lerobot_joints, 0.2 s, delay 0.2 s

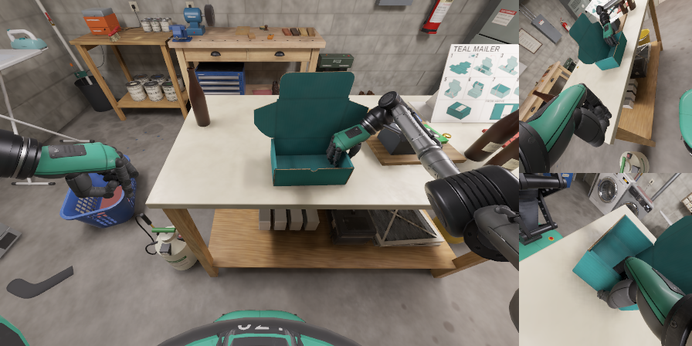R joints 62 25 -29 38 74 -99 -99, 562 -270 923, -1 0 -100, -16 99 0, 3, tips 16 37 125, 21 56 126, 3 54 125, -12 53 121, -27 50 109. L joints -14 51 34 137 88 -85 -21, 330 268 1073, 6 -7 -100, -64 76 -9, 0, tips 21 -44 80, 17 -48 125, 6 -43 74, -10 -40 66, -23 -38 59. Torso joints 329. Base. Head 0 45. Camera 102 0 1384, 67 0 -74, 0 -100 0
{"right_j1.pos": 61.6, "right_j2.pos": 25.1, "right_j3.pos": -29.4, "right_j4.pos": 37.9, "right_j5.pos": 74.0, "right_j6.pos": -99.2, "right_j7.pos": -99.1, "right_grip.pos": 3, "right_thumb_x.pos": 16.0, "right_thumb_y.pos": 36.9, "right_thumb_z.pos": 124.5, "right_index_x.pos": 21.2, "right_index_y.pos": 55.6, "right_index_z.pos": 126.3, "right_middle_x.pos": 3.5, "right_middle_y.pos": 54.1, "right_middle_z.pos": 125.0, "right_ring_x.pos": -12.2, "right_ring_y.pos": 52.7, "right_ring_z.pos": 121.2, "right_little_x.pos": -27.0, "right_little_y.pos": 50.4, "right_little_z.pos": 108.9, "left_j1.pos": -13.8, "left_j2.pos": 51.4, "left_j3.pos": 33.7, "left_j4.pos": 137.5, "left_j5.pos": 87.6, "left_j6.pos": -85.0, "left_j7.pos": -21.0, "left_grip.pos": 0, "left_thumb_x.pos": 21.2, "left_thumb_y.pos": -44.3, "left_thumb_z.pos": 80.1, "left_index_x.pos": 17.1, "left_index_y.pos": -48.1, "left_index_z.pos": 124.6, "left_middle_x.pos": 5.9, "left_middle_y.pos": -43.5, "left_middle_z.pos": 74.3, "left_ring_x.pos": -10.0, "left_ring_y.pos": -40.2, "left_ring_z.pos": 66.1, "left_little_x.pos": -22.5, "left_little_y.pos": -38.4, "left_little_z.pos": 59.5, "t1.pos": 329.1, "forward.pos": 0.0, "left.pos": 0.0, "turn_left.pos": 0.0, "pan.pos": 0.1, "tilt.pos": 45.0}

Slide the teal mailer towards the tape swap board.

{"right_j1.pos": 61.1, "right_j2.pos": 25.3, "right_j3.pos": -29.3, "right_j4.pos": 39.0, "right_j5.pos": 74.1, "right_j6.pos": -99.2, "right_j7.pos": -98.6, "right_grip.pos": 0, "right_thumb_x.pos": 17.2, "right_thumb_y.pos": 70.9, "right_thumb_z.pos": 107.5, "right_index_x.pos": 19.2, "right_index_y.pos": 31.6, "right_index_z.pos": 114.4, "right_middle_x.pos": 5.0, "right_middle_y.pos": 45.7, "right_middle_z.pos": 120.5, "right_ring_x.pos": -12.2, "right_ring_y.pos": 51.6, "right_ring_z.pos": 121.1, "right_little_x.pos": -25.3, "right_little_y.pos": 49.3, "right_little_z.pos": 108.7, "left_j1.pos": -13.9, "left_j2.pos": 51.4, "left_j3.pos": 33.7, "left_j4.pos": 137.5, "left_j5.pos": 87.6, "left_j6.pos": -85.0, "left_j7.pos": -21.0, "left_grip.pos": 0, "left_thumb_x.pos": 21.7, "left_thumb_y.pos": -44.1, "left_thumb_z.pos": 80.5, "left_index_x.pos": 17.6, "left_index_y.pos": -48.1, "left_index_z.pos": 124.3, "left_middle_x.pos": 6.0, "left_middle_y.pos": -43.8, "left_middle_z.pos": 74.8, "left_ring_x.pos": -9.9, "left_ring_y.pos": -40.2, "left_ring_z.pos": 66.0, "left_little_x.pos": -22.5, "left_little_y.pos": -38.4, "left_little_z.pos": 59.4, "t1.pos": 329.1, "forward.pos": 0.1, "left.pos": 0.0, "turn_left.pos": 0.0, "pan.pos": 0.1, "tilt.pos": 45.0}
